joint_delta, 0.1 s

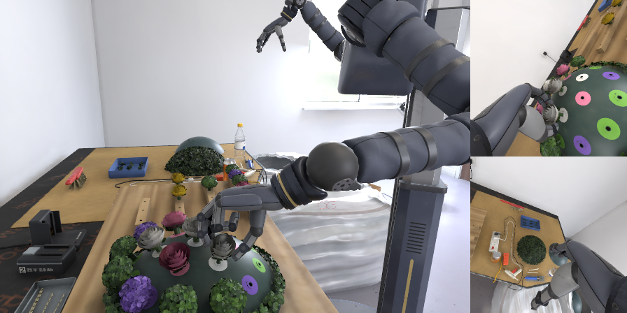R joints 68 77 -28 114 81 -98 30, 456 -393 604, 0 0 -100, 100 0 0, 96, tips 15 -12 123, 21 106 124, 4 106 125, -13 107 122, -28 104 102. L joints -48 23 48 105 84 -33 -59, 261 575 200, 32 20 -93, -95 0 -32, 37, tips 14 -21 124, 23 -72 125, 6 -73 125, -10 -43 56, -22 -42 51. Torso joints 838. Base. Camera 71 1004 471, 36 -90 -24, -93 -37 1

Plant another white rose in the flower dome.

R500501500500500500500500 L507498491492499505492485t501489498i499506499m500504499r500500500l500500500
